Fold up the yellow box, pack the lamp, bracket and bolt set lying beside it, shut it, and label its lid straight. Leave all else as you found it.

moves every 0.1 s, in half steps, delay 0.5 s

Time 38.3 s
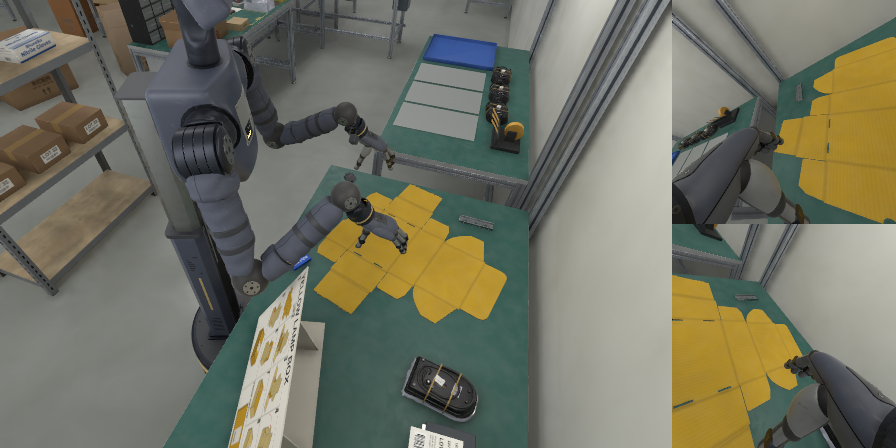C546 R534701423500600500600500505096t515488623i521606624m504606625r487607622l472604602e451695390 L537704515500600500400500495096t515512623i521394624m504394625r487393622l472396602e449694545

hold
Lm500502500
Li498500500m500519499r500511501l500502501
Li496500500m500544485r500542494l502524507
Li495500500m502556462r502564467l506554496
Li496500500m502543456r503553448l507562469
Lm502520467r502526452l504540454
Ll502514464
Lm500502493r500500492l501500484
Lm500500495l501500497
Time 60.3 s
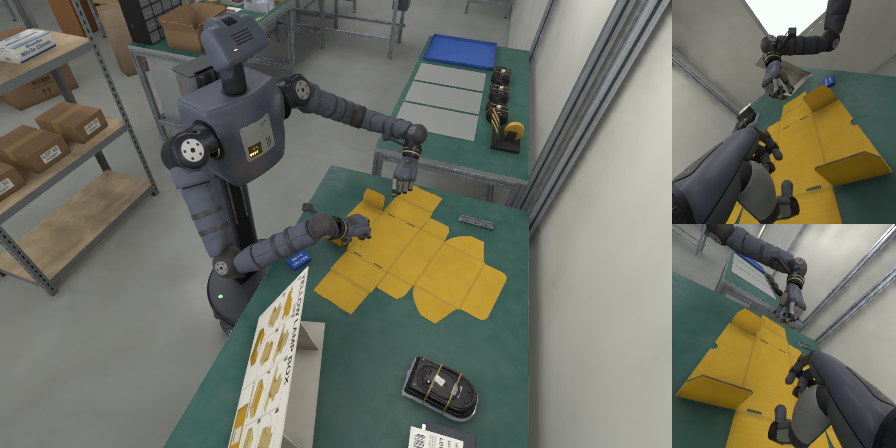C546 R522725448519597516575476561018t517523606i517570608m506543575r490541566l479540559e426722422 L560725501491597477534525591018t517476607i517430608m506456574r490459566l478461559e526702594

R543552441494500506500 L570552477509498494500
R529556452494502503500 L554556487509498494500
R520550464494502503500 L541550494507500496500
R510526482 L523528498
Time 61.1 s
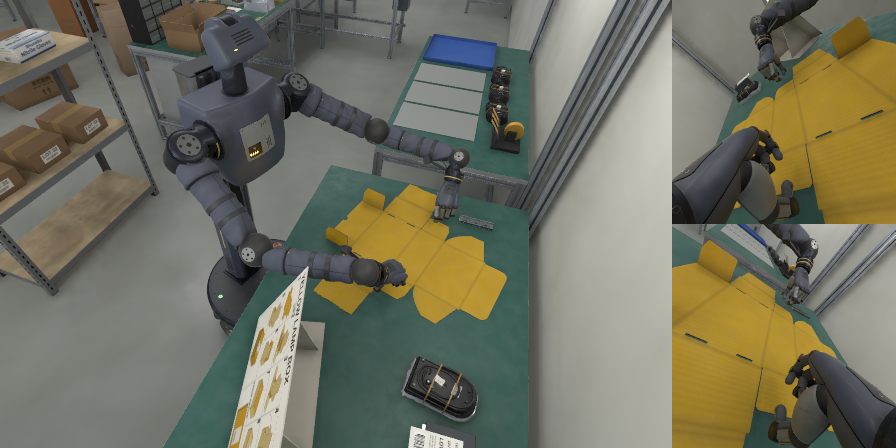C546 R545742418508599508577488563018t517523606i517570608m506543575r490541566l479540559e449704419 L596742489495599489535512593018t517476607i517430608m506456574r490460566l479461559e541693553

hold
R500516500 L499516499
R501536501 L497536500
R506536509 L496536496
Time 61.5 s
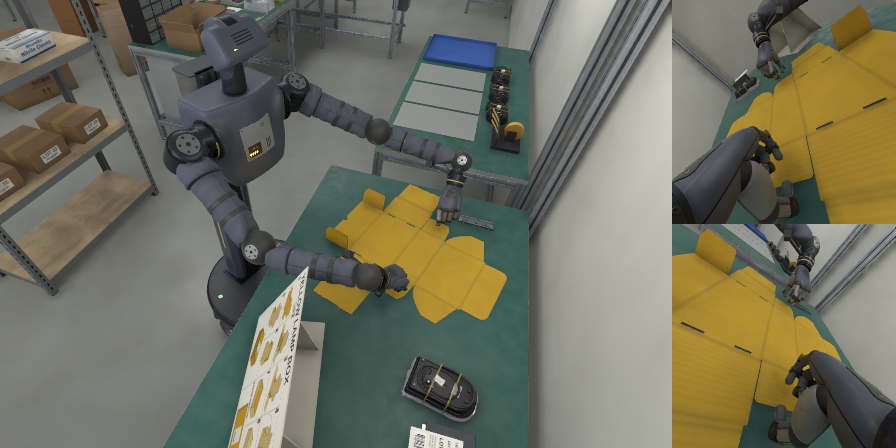C546 R546744417508599507577489563018t517523606i517570608m506543575r490541566l479540559e451702420 L598744489496599490535511593018t517476607i517430608m506456574r490460566l479461559e542690547

R510520513 L493520487
R510510513 L489510486
R510508513 L490510487
R510506513501500499500 L493508487497500503500t502499500
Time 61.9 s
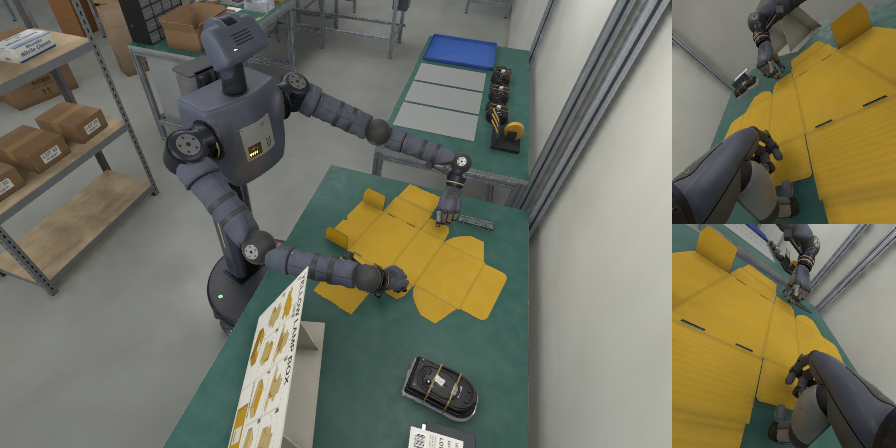C546 R545747417508599507577489563018t517523606i517570608m506543575r490541566l479540559e451702420 L597747489496599490535511593018t517476607i517430608m506456574r490460566l479461559e541690547

R507502510504500496500t501502500 L495502489494500503500
R506496509507500493500t502503500 L496498490493500504500t503498499
R504490507509500492500t502504499 L497490494489500505500t504497499
R503482506512500489500 L496482493484500507500t504496498
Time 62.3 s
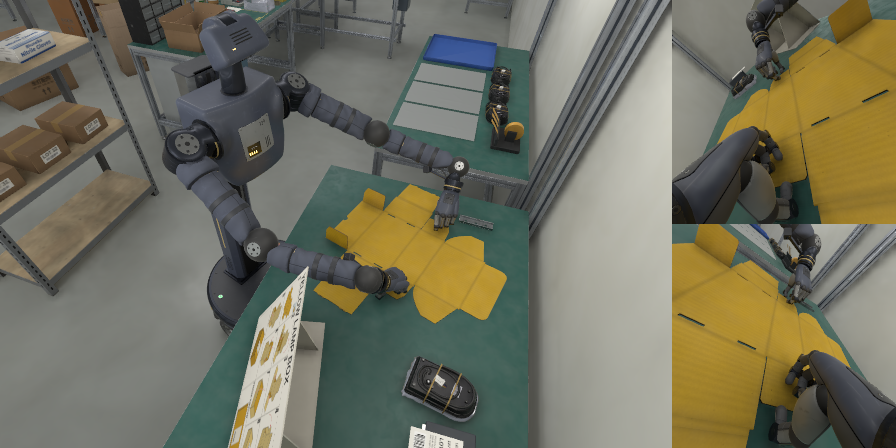C546 R547749418508599506577490563019t516522606i517570608m506543575r490541566l479540559e453702422 L596749488497600491535510593019t515477607i517430608m506456574r490460566l479461559e541691545

R503474509513500485500t502506498 L494474491481500507500
R507464516513500485500 L489464486481500507500t502494497
R515454524512500486500t501505498i500499500 L483454477483500505500t501496498i500501500
R525450537509500489500i500498499m500500499 L474454464489500505500t501495498i501502499
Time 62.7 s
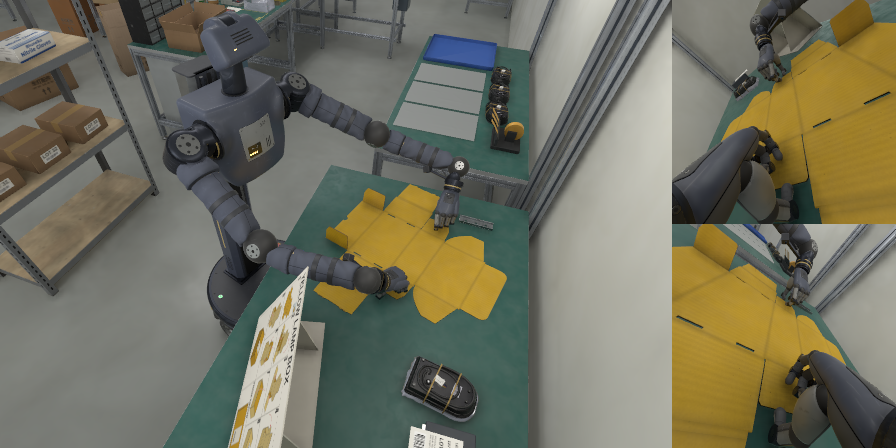C546 R547749418511599509577486563021t516520608i517570608m506543575r490541566l479540559e452703422 L596749487495599487535514593021t515479608i517430608m506456574r490460566l479461559e540692546

R533456551t501507498i501496499m500500497r500500498l500500498 L467460451493502504500t501494499i501504499m500500498r500500498l500500498
R541474560506500497500 L461476443493502504500t501495500m500500497r500500497e489522508
R544494563509500494500m500500497r500500497l500500498 L459494440491500506500t501496501i500503499
R541514560513500487500t501503501i500497499m500500498l500500498 L460516444484498507500t500497502i500503499m500500497r500499498l500499498
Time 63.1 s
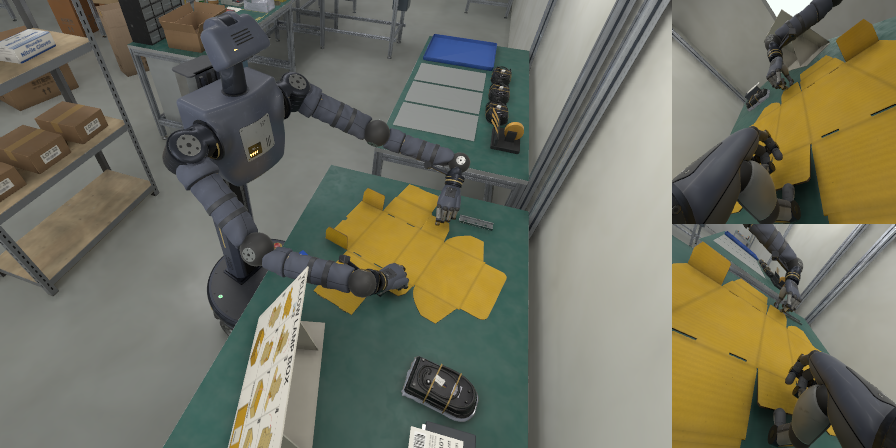C546 R548742419520596517575474561022t516519608i517570608m506543575r490541566l479540559e449706421 L596742486491596475534527590022t516480607i517430608m506456574r490460566l479461559e541692548

R537532553516500482500t501501502i500497499m500500498r500500498 L461532448477500511500t500499502i500504499r500499498
R530538546516500479500m500500498e505520531 L465538456474500511500i500503500m500500498l500499498
R522542537516500479500t500502500i500498500m500500499e502512520 L472542466477500508500t500498500l500500499
R515544524512502486500t500502500i500497500e504504513 L481544477483500505500t500497500i500502500m500500501l501500500
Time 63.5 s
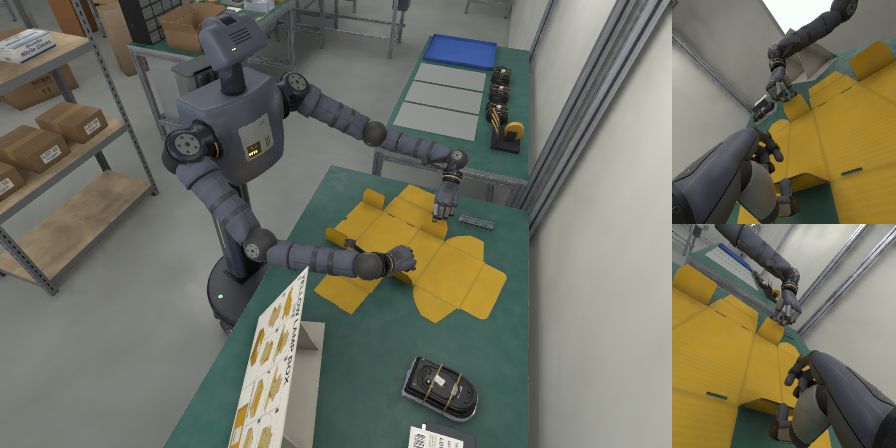C546 R554732429525594521573467560013t516527603i518566607m506543572r490541564l479540558e452704423 L588732477489594469534533588013t517473603i518434607m506456572r490460564l479461558e539695551

R510542516507502493500t501503500e508498509 L488542484490500504500t501497500i501503499m500500501
R506530509t501504500i501496500e507494504 L494530491t501496500i501504500
R501518504t501504500i500496500r500501499l500500499e503496500 L497518497t501496500i500504500m500500499r500500499
R501510501t501499502i500502502r499500500l501500500e497500491 L499508496t501501502i499498502m500500499r499500500
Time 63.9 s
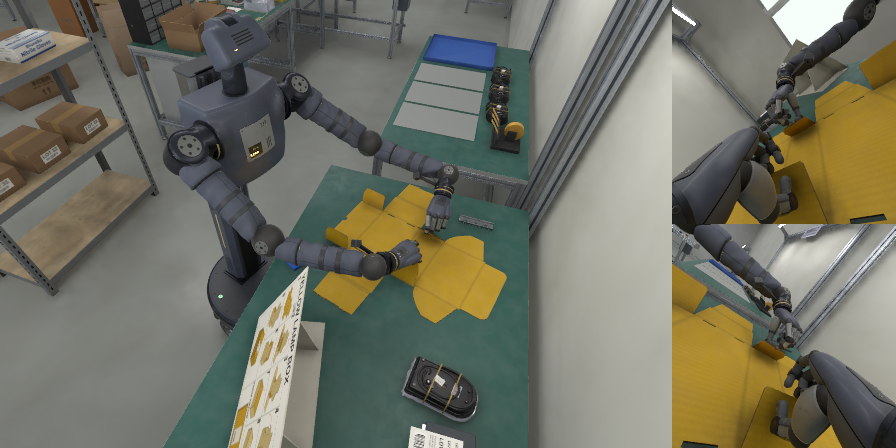C546 R562738441537588531568452556009t517529605i518563606m506543569r490540562l479540556e455708431 L581738466483587455531549582009t517471604i518437606m506456569r490459562l478460556e535703549

R503496497497500503500t501497503i499505502m500499504r500500502l501499503e493498481 L501496499503500500500t502503503i499495502m500501504r500502503l500501503
R497468489493498510500t501494503i499506501e491486470 L510470507511500497500t501506503i499494502m500501504
R486438477488500514500i500502500m500501504r500500502e488478456 L517440520520500492500i500498501r500501503
R475422468483500520500t500490500i499506500m500501502r500500502e488464447 L523422533526500489500t500511501i499493500m500499502l500500502
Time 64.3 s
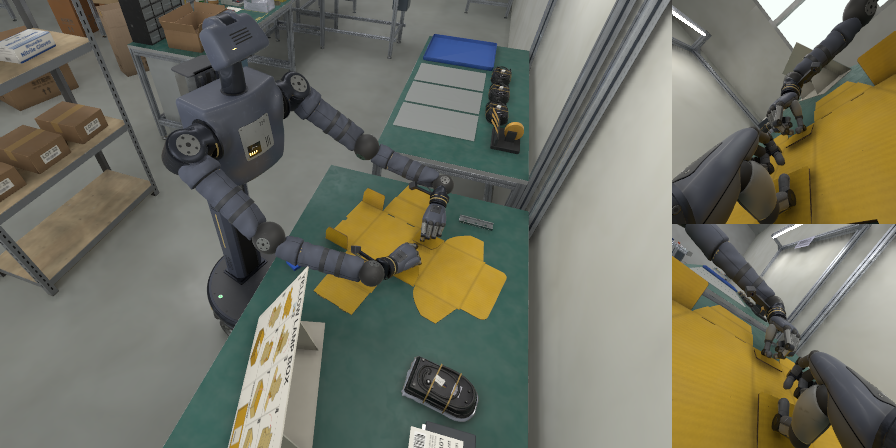C546 R564744443542584534565446553004t516533604i519560606m506543569r490540562l479540556e456707432 L578744463481584449530554579004t516467604i519440606m506456570r490459562l479460556e533705545

R468424458481500524500t500497499i500502500r500500502l500500501e492452446 L530422543528500489500t500504500i500499500r500499501l500500501
R467440474484498521500t499496499i499505500 L533440560523500492500t499504499i499495499r500499501
R463462508488496514500 L533464580516500496500t499500499
R460480533493496510500t500499500 L528480592511500497500
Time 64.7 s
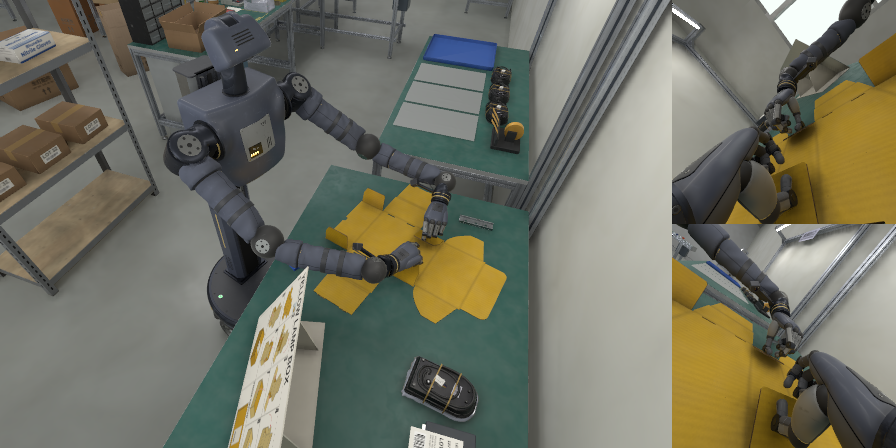C546 R564740441537588531568452556009t517530607i518564608m506542573r490541564l479539558e455705428 L580740464483588455531548582008t518470607i518436608m506457573r490461564l479461558e533705546

R461490543494496508500 L525486598510500496500
R464502546493496507500 L521496599509500497500
R468516545491496508500 L520502598509500497500
R475528543493496510500 L518512596509500497500
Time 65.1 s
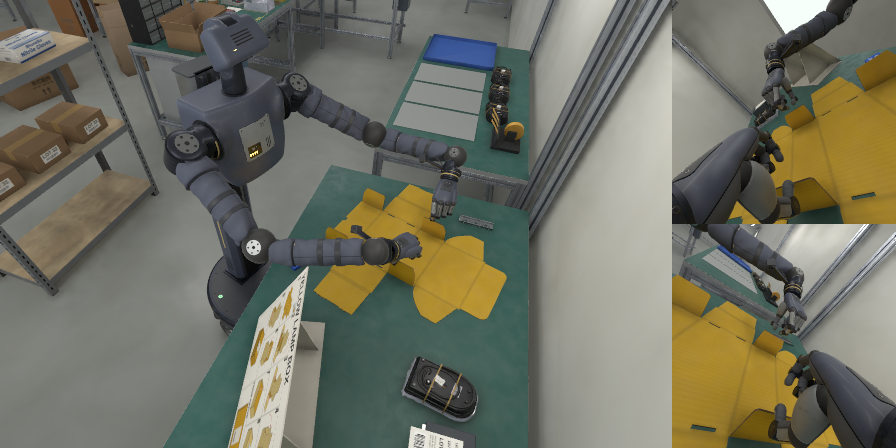C546 R556726435523596519573470561017t517524606i517568608m506543574r490540566l479539559e452697417 L587726476489595472534530589017t517476607i517432608m506456574r490460566l479461559e539697553

R482536542494496508500 L514522595509500497500
R488544539494496508500 L508536592509500497500e491496554
R492546535494496508500 L503546586509500497500
R497550531493496507500 L497560578509500497500
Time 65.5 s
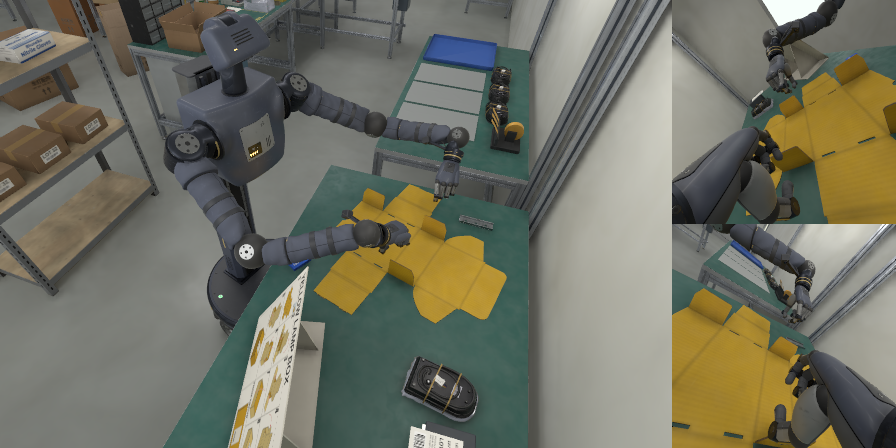C546 R548725444517598514573478565018t517524607i517570608m506543574r490541566l479539559e447699414 L592724498492597479534523591018t517476607i517430607m506456574r490460566l479461560e540694565

R500552528493496507500 L492570569510502496500
R500536520 L491554545
R498514507497498503500 L497522517
hold
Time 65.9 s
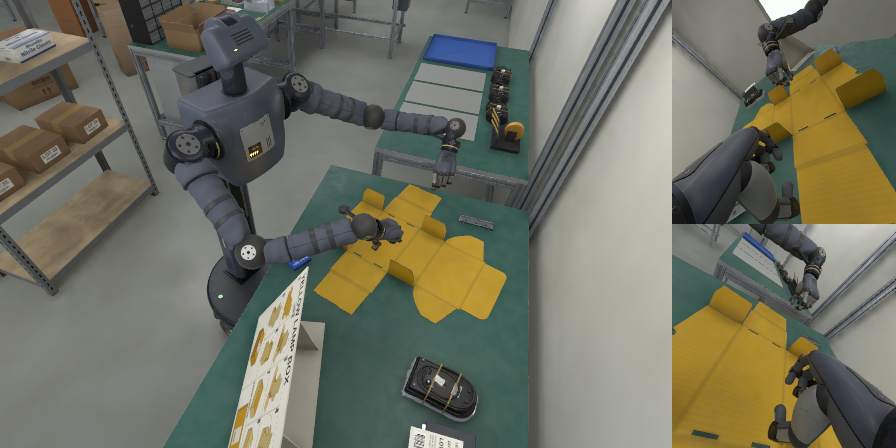C546 R544733453509599509573487568018t517524607i517570608m506543574r490541566l479539559e447702416 L595730519494599485534516592018t517477607i517430607m506456574r490460566l479461560e539693576

R499498499500500500500
L499498499
R500500500
R500508500 L499506499
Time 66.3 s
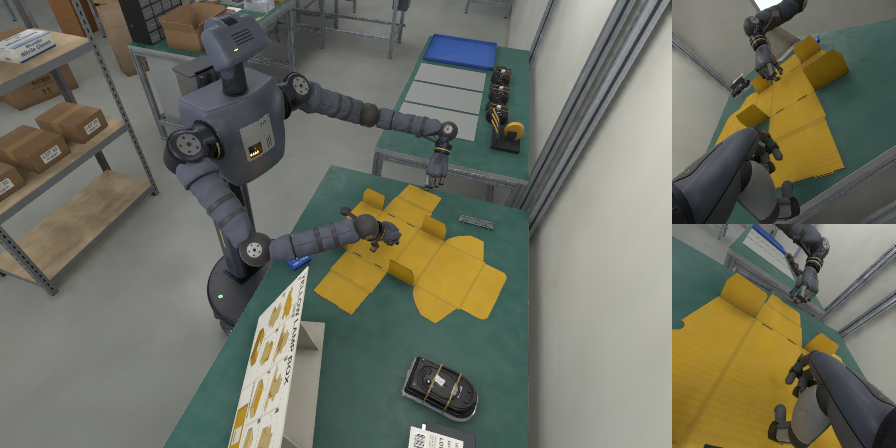C546 R543742458505600505571493570018t517524607i517570608m506543574r490541566l479539559e449705420 L594742532496599490535511593018t517477607i517430607m506456574r490460566l479461560e535695585

R501530499 L496524496
R501548499 L494540494500498500500
R500544500 L496540496
R500528500 L496528496
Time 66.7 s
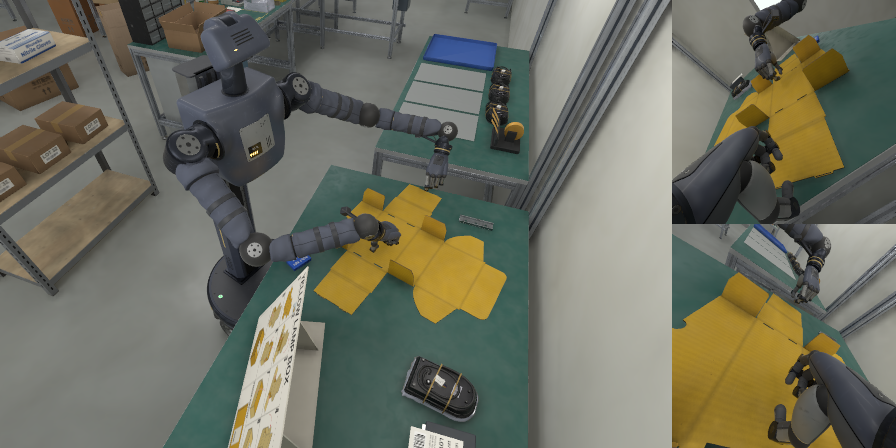C546 R543742458505600505571493570018t517524607i517570608m506543574r490541566l479539559e449704420 L594742532496599490536511593018t517477607i517430607m506456574r490460566l479461560e535695584

R500524503t499500501 L492514489
R503524506 L492510483
R506524509 L495510486
R508524509 L495510486
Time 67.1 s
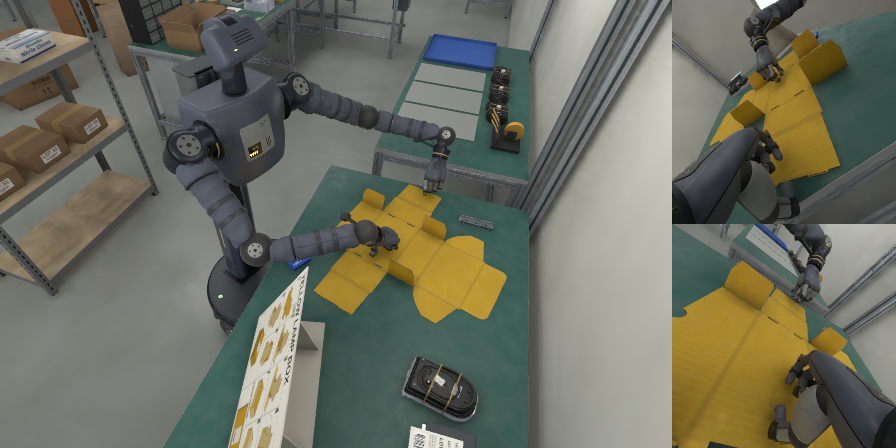C546 R543749458505600505571493570018t517524606i517570608m506543574r490541566l479539559e449706422 L593748531496599490535511593018t517477607i517430607m506456574r490460566l479461560e534697584

Rt501499503 L497506489497500503500t501498499
Rt501498503i500501500 L499500490493500504500t502497499
R500524503t501498504 L500494492491502506500
Ri500502501 L499488493489502505500t502496498
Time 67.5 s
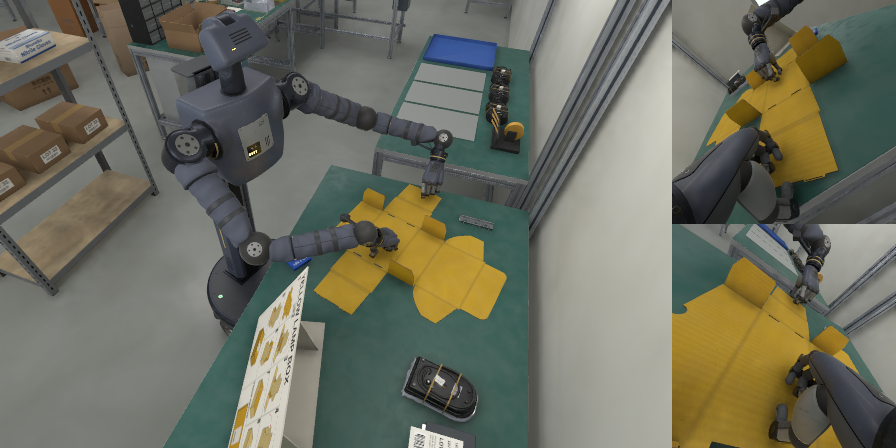C546 R543749458505600504571494570017t516525604i517569607m506543574r490541566l479539559e449707422 L592749530497599490534510593020t516478607i517430607m506456574r490460566l479461560e533699583

Rt501498504 L499484493487500504500
Ri500500501 L497482491487500507500t502494497
Rt502497505 L497480489487500507500t503494497
L496476484489500505500t503493497
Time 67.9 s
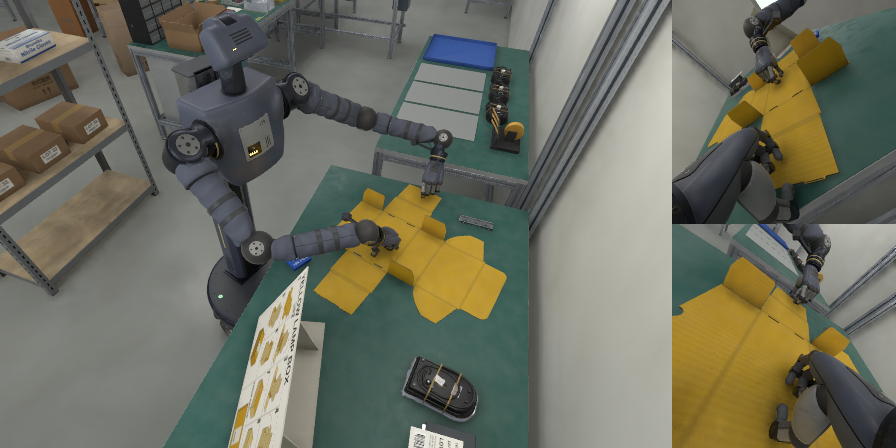C546 R544750459505600504571494570017t516525604i517569607m506543574r490541566l479539559e450707423 L591749530496599487534513593021t516479608i517430607m506456574r490460566l479461560e533699584

Rt502497505 L490470479489500505500t503493497
L484462471490500504500
R497526497 L474456456t503493498
Ri500500499 L463456441501500501500t503493499e493500518
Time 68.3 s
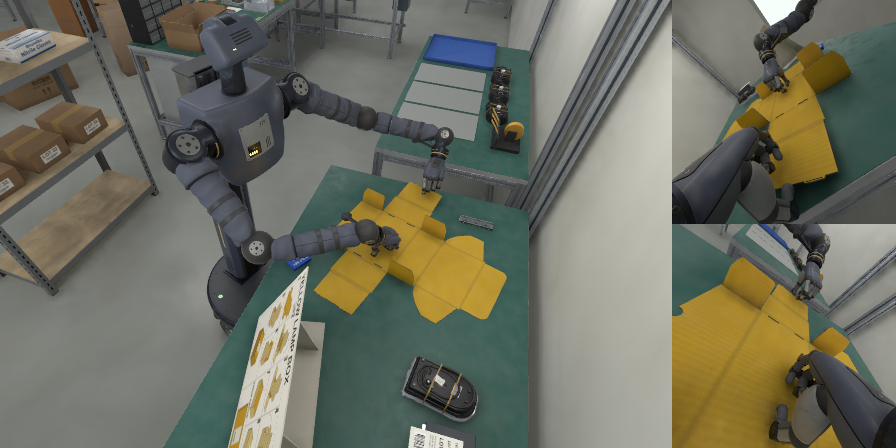C546 R544749459505600504571494570018t516524605i517570608m506543574r490541566l479539559e450707423 L591745529492597479534523591021t516479607i517430607m506456574r490460566l479461560e533699584

R496526496 L456470431507500502500
R494526494t503499505 L455488430508500500500t503496502
R496526493 L460502436507500499500
Rt504497504 L471506453t501503505
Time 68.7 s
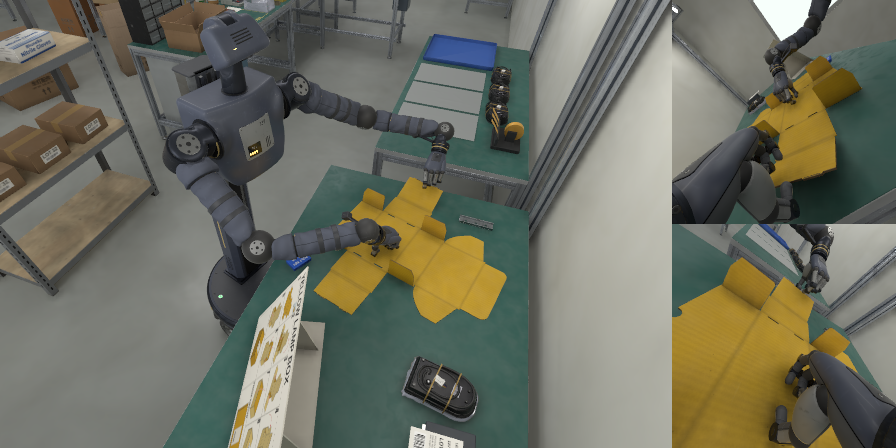C546 R545749460505600504571494570019t516523606i517570608m506543574r490541566l479539559e450706423 L589736527491595472533530590019t516477604i517430607m506456574r490460566l479461560e533698585

R496526496t503495504 L493502487503500500500t499506506
R496526496t503494504 L514490514506500500500t499509505i500499500
R496520496t503493504 L522468526504498499500t498507504
R493510496t502492505 L513460513504492499500t498509503i499495500
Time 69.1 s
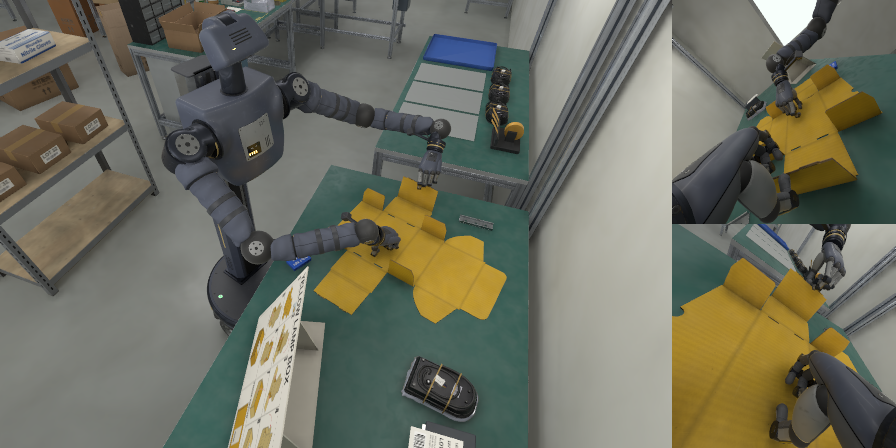C546 R544749459505600504571494570016t516526606i517570607m506543574r490541566l479539559e450706423 L580727514492597476534525591011t519469601i517430607m506456574r490460566l479461560e532698587

R493484496e495492486 L486472474507480499500t497509501i499495500
R487456496501498499500t502492504 L461488440508470500500t498506499
R472428500497496494500t500498500 L450496428508468500500t498505500i499494502
R452418508492494494500t498504497i500499500 L449498430507468502500t499502500
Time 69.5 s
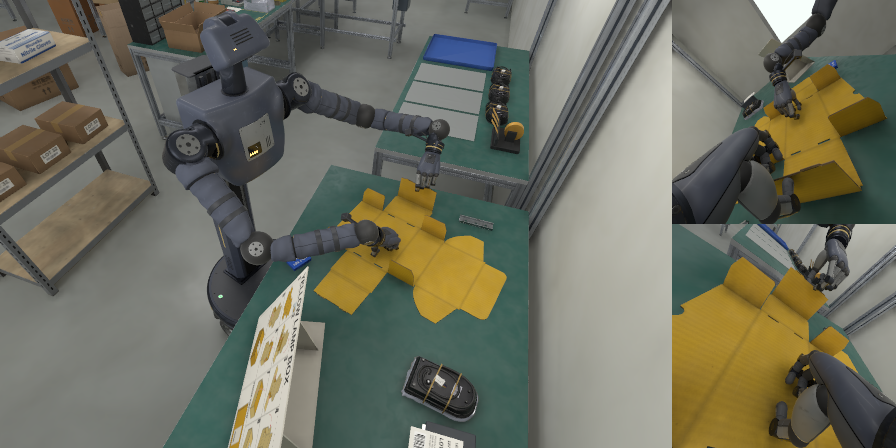C546 R544749458505600504571494570015t517527606i517570607m506543574r490541566l479539559e449707423 L580726513492598480534522592017t519475607i517430607m506456574r490460566l479461560e532698587

R439420512492492494500 L450506431507466502500t499505507i499491509
R429432513492490494500t498504497 L453512431508466500500i499493509
R419446514490490496500t499505498i500498499m500500499r500500499l500501499 L453518431508468500500t500507512i499491513
R412458515490492496500t500501499i500500501m500501500r500500501l500501500 L454524433508468500500t500505506i500497505
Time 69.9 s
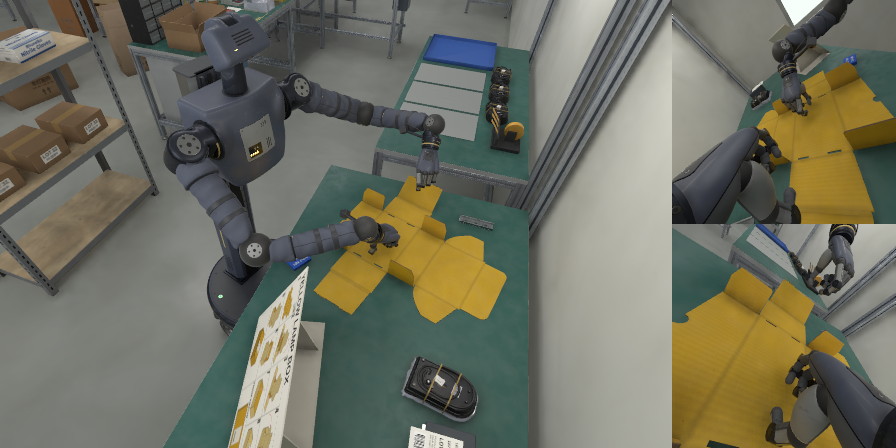C546 R542743458505600504570494571022t519520610i517570607m506543574r490541566l479539559e449705420 L576721506496599484518516597029t516485608i516425608m506456574r490460566l479461560e532697590

R408472520490492496500t500502499i500497499m500500499r500500499 L456530434508466500500t501508507i501495506
R408490522490490496500t500498500i500500501m500500501r500500501l500500501 L459536437508466500500t500505504i501497503
R412520524490490496500t500502500i500497499m500500499r500500499l500499500 L461542440506466500500t500509503i500490503
R427536523493492496500t500500501i500501501m500500501r500500501 L466540450506470500500t501507502
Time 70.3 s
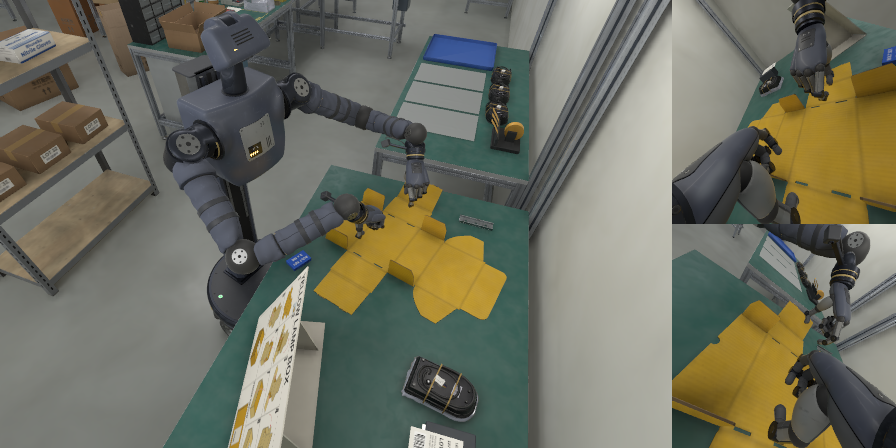C546 R528726460511599497565495575017t517524607i517569607m506543574r490541566l479539559e441702411 L565722491499600490493510599039t515490615i515415617m506456574r490460566l479461560e531700587

R460522513 L479522473
L496506493501496499500t500503500
R501502501
hold
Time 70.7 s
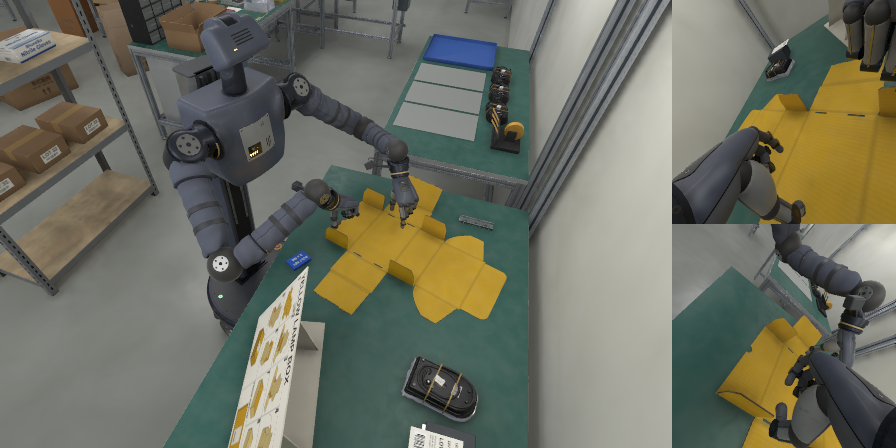C546 R508722464516598490560499580015t517525606i517568607m506543574r490540566l479539559e431702404 L556730477500600497468503595051t515498623i515408625m506456574r490460566l479461560e531706577

hold
R497518497t500501500i500498500 L497526500
R497534497t500502499i500497499m500500499r500500499 L499552501
R499538499t500502500i500498500m499500500r499500500 L499556501
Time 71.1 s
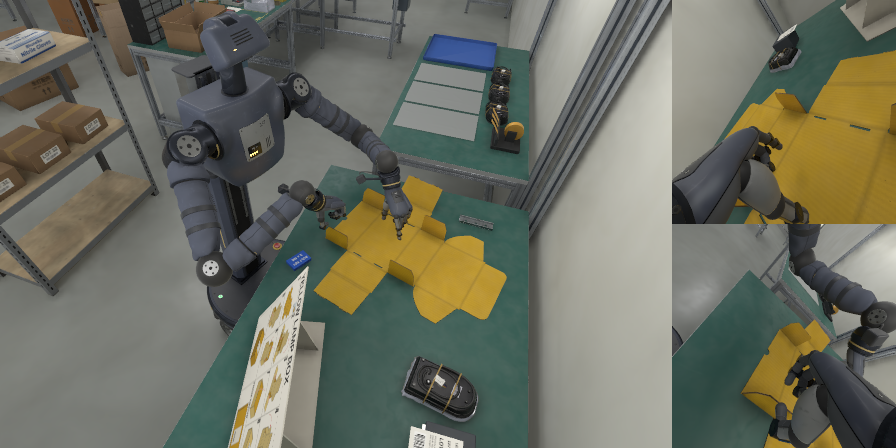C546 R501726467517598488558499581015t517526607i517568608m506544574r490540566l478539559e424705403 L552734471501600499458501591061t516504625i515401625m506456574r490460566l479461560e529710569

R500536500t500503499i500497499m500500499r500500499l500501500 L500548500
R500534500t500501500i500499500m500500501r500500501 L500542500
R499532501t500502499i500497499m500500499r500500499 L500534500
R500520500t501500500i500500501m500500501r500500501 L499534504
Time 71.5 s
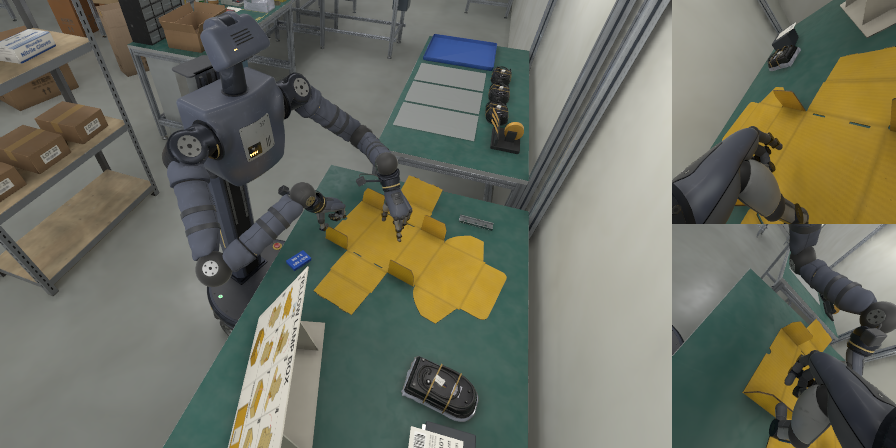C546 R500729467517598488558500581014t517526607i517567608m506544574r490540566l478539559e423705403 L552738472501600499458501591061t515505624i515401625m506456574r490460566l479461560e529711570

R504508499 L498534507t501496501
R506502500499500501500t500499501m500500501
Rt500503501i501495500 Lt502495501i501501500
R504500499t500505500 Lt502495502
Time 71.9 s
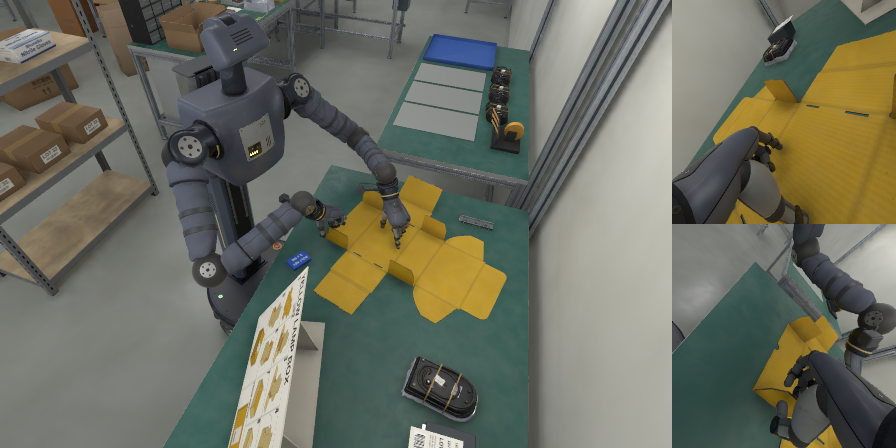C546 R500736467517598489558499581010t517529606i518565607m506543574r490540566l478539559e420708405 L552745471501600499459502591064t515508624i515401625m506456574r490460566l479461560e526714571

Ri501494499 Lt502494502
Ri500494500 Li501502501
Ri500495500 Lt502494501
Rt499501500i500495500 Lt502493501
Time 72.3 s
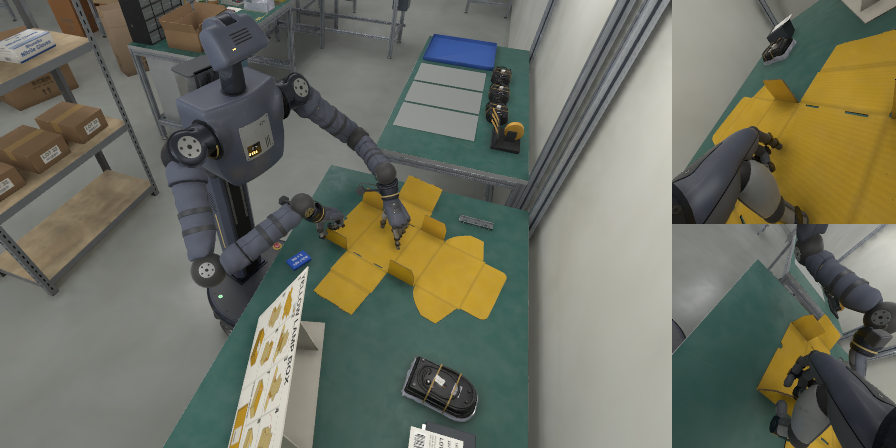C546 R500738467517598488558500581010t518529606i518565608m506543574r490540567l478540559e419709405 L552745471501600499459501591064t514508623i514401625m506456574r490460566l479461560e526714570

Rt500502500i501494499
Rt500503500 Lt502493502
Rt500502500 Lt502492502i501503501
Rt500501499i500499499m500500499r500500499
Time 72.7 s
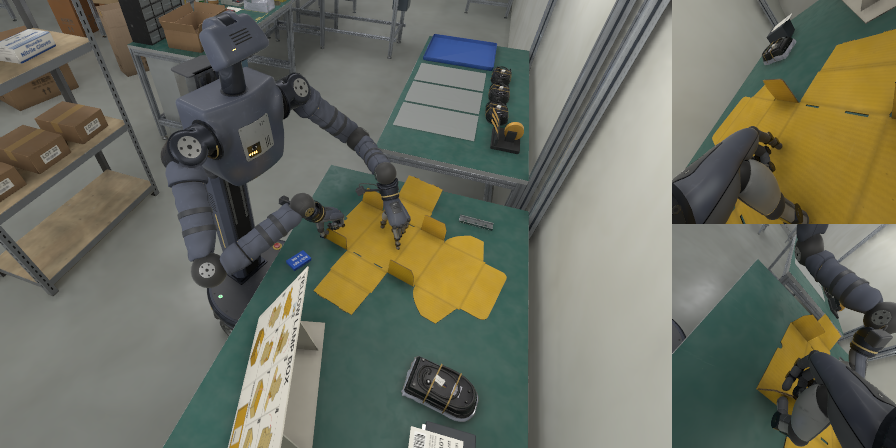C546 R500738467517598488558500581002t518534606i518558608m506543574r490540567l478540559e419709405 L552745471501600500459501591064t514507624i515401625m506456574r490460566l479461560e526714570

Rt501504497i501496497m500500497r500500497l501500498 Lt502492501
Rt501508495i501493495 Lt501494501
R504500499m500500497r500500497l501500497 Lt501493502i500507502m500500499r500500499l500500499
R510492496t501509496i502492496m500500497r500500497 Lt500489502i500511502m500500497r500500497l501500497
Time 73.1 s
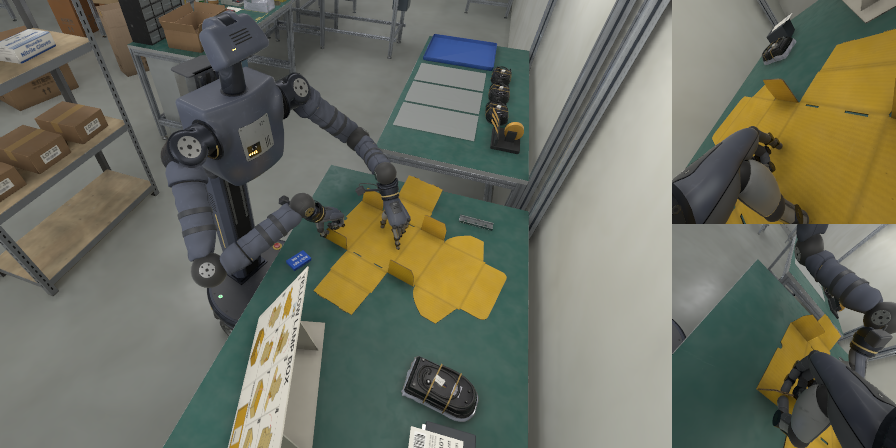C546 R500738467517598488558500581000t518535607i519552608m506543574r490540567l478540559e419709405 L552745471501600500459500591064t515507624i515400625m506456574r490460566l479461560e526714570

R516484490m500500497r500500497l501500498 Lt500490502i500509502
R523478486503500503500m500500497r500500497l500500498 Lt501486502i501513502m500500497r500500497
R531476481504500507500m500500497r500500497l500500498 Lt501481503i501517502m500500497r500500497l501500497
R539476474504500507500m500500497l500500498 Lt501482502m500500497
R546476470504500507500m500500497r500501497l500501498 Lm500500497r500500497
R550482466506500509500 Lt501484502i501513501m500500497r500500497l500500498
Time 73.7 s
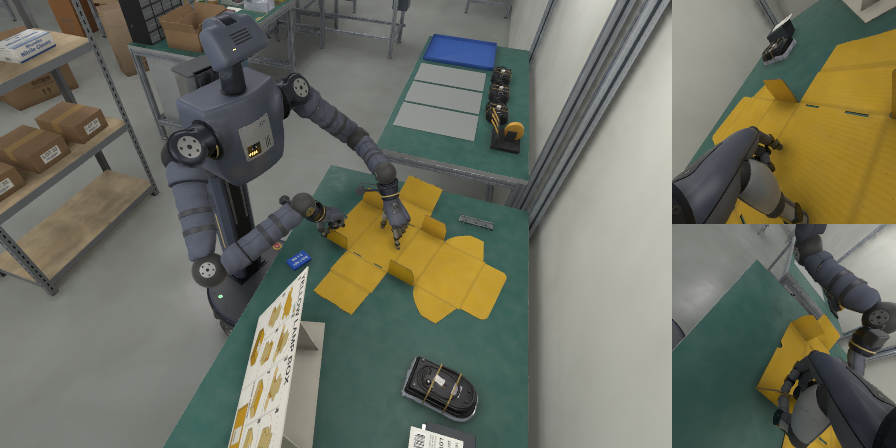C546 R501737466517598488558500582000t518536606i519551607m506544571r490540562l479540556e420709405 L552745471501600499459501591063t514507624i515402626m506456572r490460564l479461558e526714570

R552490464506500509500i502492495m500500497l500501498 Lt501485502i501511501m500500497l500500498
R553498463506502509500m500500497r499501498 L501536504t501487502i501509501m500500497r500499498l500499498
R554506464506502509500 Lt501489502i501507501m500500497r500499498
R551514467506500509500 Lt501491502i501505501l500499499
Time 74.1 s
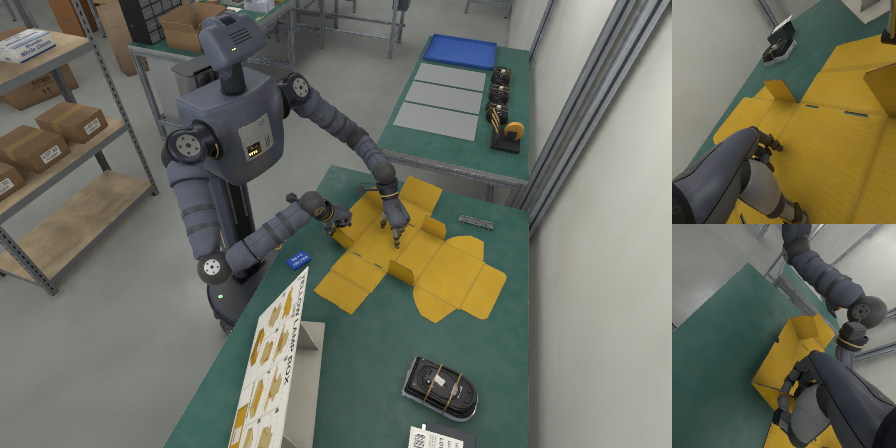C546 R506731462513599491558500582000t518537606i519551608m506544567r490540559l479540554e424706404 L552745471501600499459502591060t514506625i514405626m506456569r490460561l479461555e526714570

R547520468504500507500 Lt501492502i501503501m500499499r499499499l500499499
R542524471504500507500m500501499r500502499l500501499 Lt501493501i501502500m500499501r499498500l500499500
R533526477504500507500 L501532504m500500501
R521522485503500506500 L501512504t501495501i501499500m500501503r500500502l500500502
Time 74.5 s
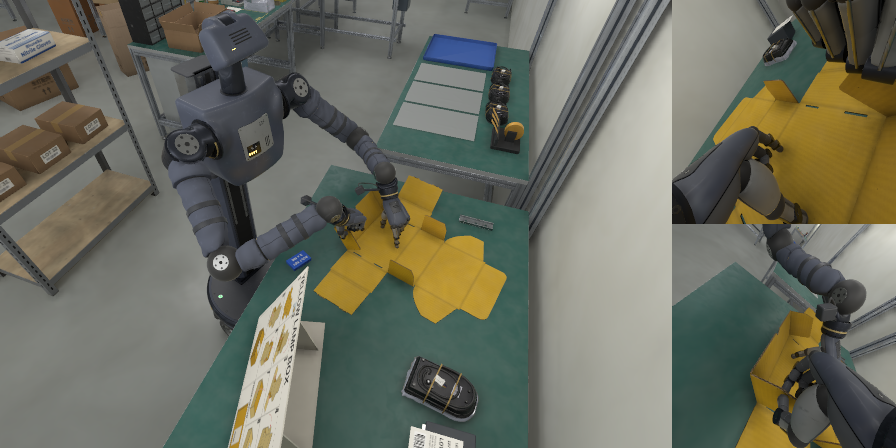C546 R516729456507600496558499582000t518537606i519551607m507544564r490541557l478541552e432702405 L552745471501600499459502591060t514506624i514406626m506456565r491460558l479460552e526714570

R511518495 L500486506501500501500t501499501i500496500m500501507r500503503l501501505
L501448507503498503500t501503500i501494500m500501509r500500505l500501504
L498412513507500504500i500495499m500500506r500501504
L487406524511500503500i500497499m500500504r500500503l500500502
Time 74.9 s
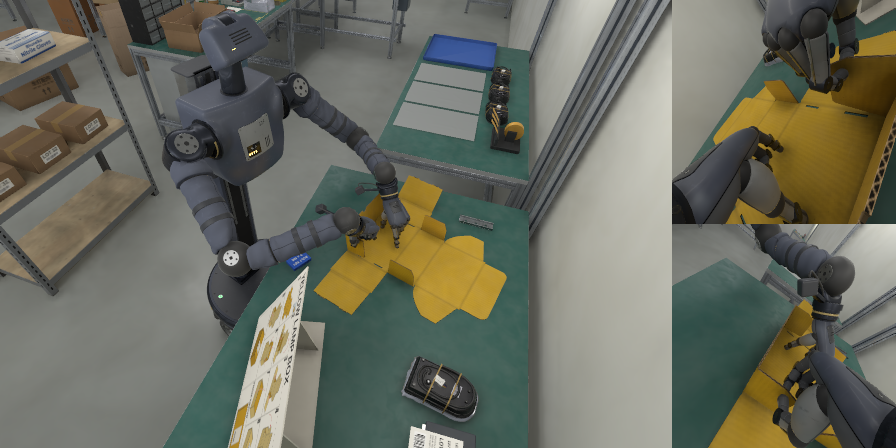C546 R524732450502600500558499582000t518537606i519551607m507545563r490543556l478541551e438700408 L552745471501600498459502591061t514506624i514406626m506455564r490458557l479459552e526714570

L478416532513500504500r500500502
L468442548511500506500r500500502l500500502
L457472559511500506500r500500502
L455516557511500506500r500500502
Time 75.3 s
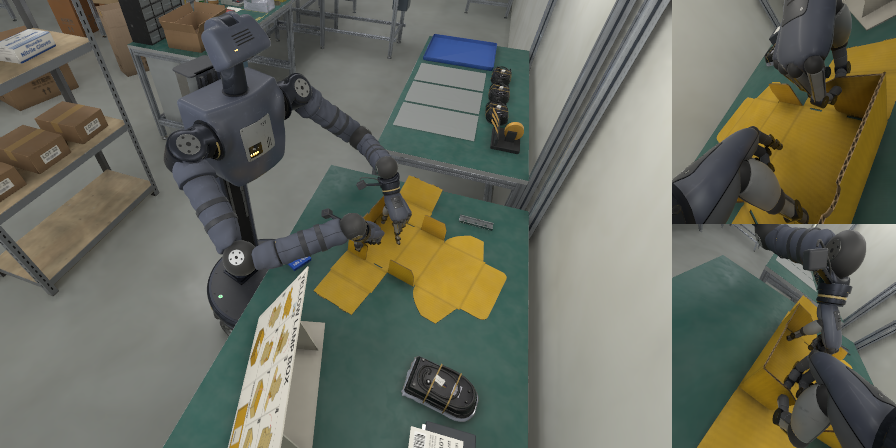C546 R527734449500600501557500582000t518537606i519551607m507545562r490543555l478542550e440700409 L552737473499600501458498591063t515506625i515400626m506457572r490459561l479460556e528712570

L464554546513500507500
L481572527511500506500r500500501l501501501
R499508499 L497572508510500504500
L501566501507500504500
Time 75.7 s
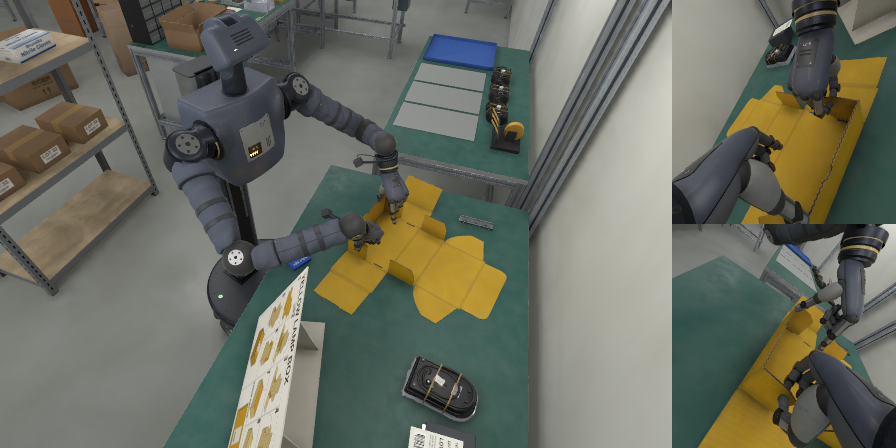C546 R526734449500600501557500582000t518537606i519551607m507545562r490543555l478542550e440700409 L546722482496599510458490590064t515508624i515401626m506457574r490460564l478460558e533705571

L501556499506500503500
L504546499
Rt499506497i501494496 L504540499503500500500
Rt500502499i501498499 L501536501504500501500
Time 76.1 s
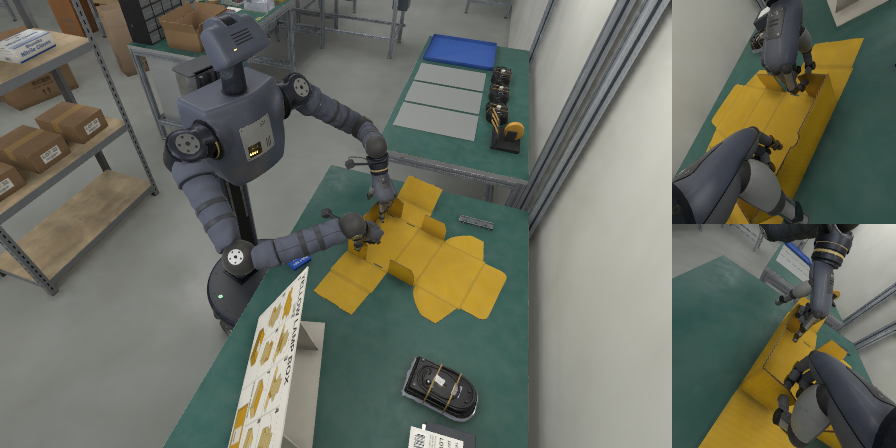C546 R526734449500600500557500582000t518537606i519551607m507545562r490543555l478542550e440700409 L540733491492598518459481589064t515508624i515401626m506457574r490460566l478460559e530706579

Rt500499500i500501500 L503534503i500492498
Rt501498500i500502500 Li501492498
Rt500496500i499504500 Li502490497
Rt500495500i499504500 Li502488497
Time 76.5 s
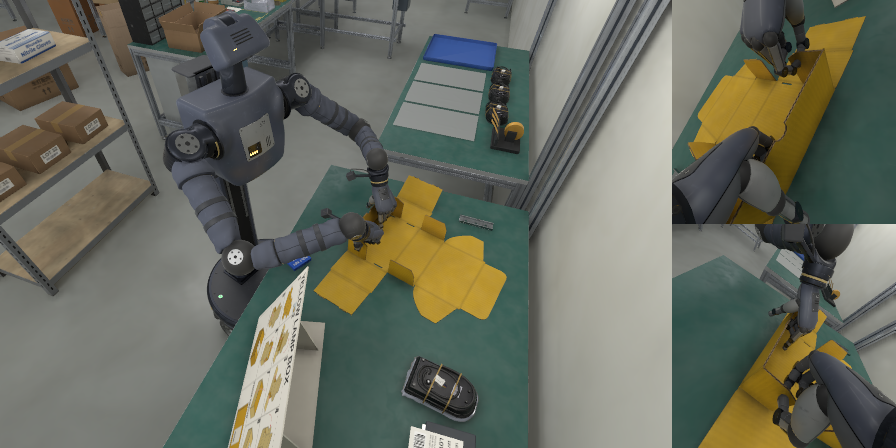C546 R526733449500600500557500582000t518537606i519551607m507545562r490543555l478542550e440700409 L540742490491598519459479589063t515508624i515404627m506457574r490460566l479461559e527709579

Rt499491500i498513500m500499505r500498504l500498504 Li502487496
Rt499494501m500498507l500499503 Li502486496
Rt499497501m500499508r500498507l501498506 Li502485495
Rm500500506l501499502 Lt499500500
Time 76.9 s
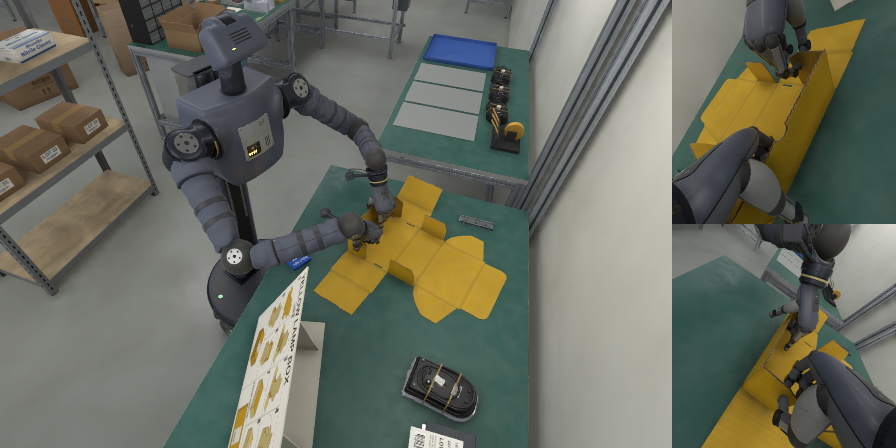C546 R526734449500600500557500582000t518535606i519552607m507545562r490543555l478542550e440700409 L540742490493598517459482589062t515508624i514405627m506457574r490460566l479461559e527710580

R506500497m500500506r500500503l501498503 Li502484494
R507474496m500500506r500500502l501499503 Li502483494
R513444490499500499500r500500502
R539436474494500491500r500500502 Li502483493
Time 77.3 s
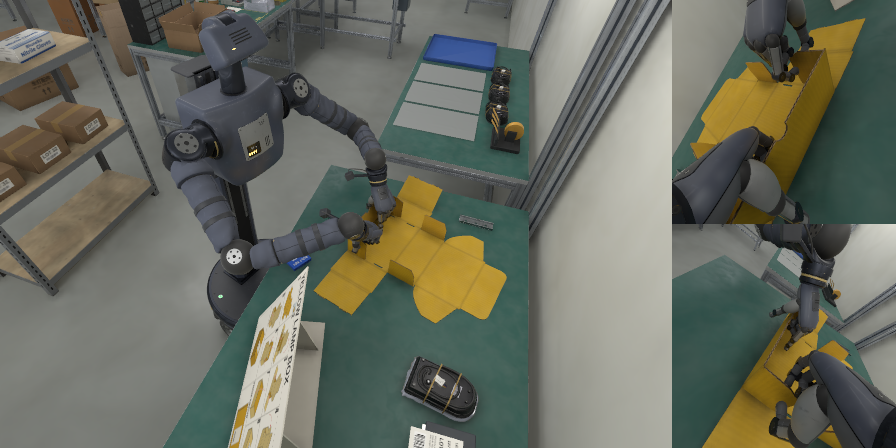C546 R525734449500600500557500582012t518527606i518564607m507543567r490541559l478540553e440700409 L540743490493598517459482589063t515508624i515404627m506457574r490460566l479461559e526710581

R566446456490500487500t500499500i500501501r500500502l500500501
R582464443488500484500m500500499
R587484438488500481500i500501500r500499501e539462512
R590504435488500481500l500501501
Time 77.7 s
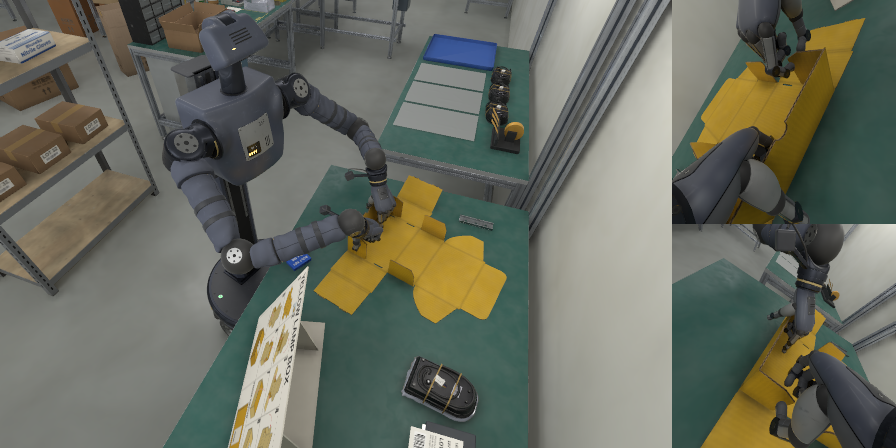C546 R526729449501600500558500582012t517528607i517566607m507543574r490541563l479538558e440699408 L540743490493598517459482589065t515508624i515401626m506457574r490460566l479461559e526710581

R589520436488500481500t500499500i500501500 Li502488494
R584540441488500481500 Lt500499500i502488494
R574554448486502483500 Li502488494
R547542465492502489500 Li502488494
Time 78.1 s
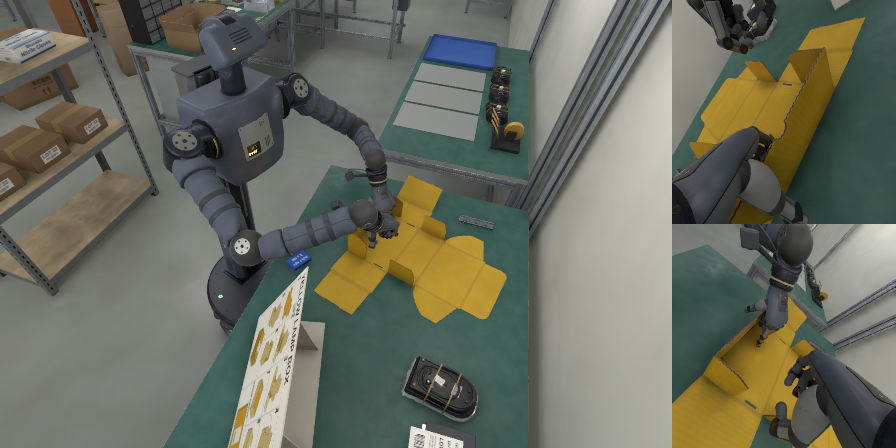C546 R540718440511599492557500582013t517527606i517567608m507543575r490541566l479538559e448691409 L540743490493598517459482589066t515508624i515397625m506457574r490460566l479461559e526710581

Li502488494
Li502488494
Lt500501500i502488494
Li502488494
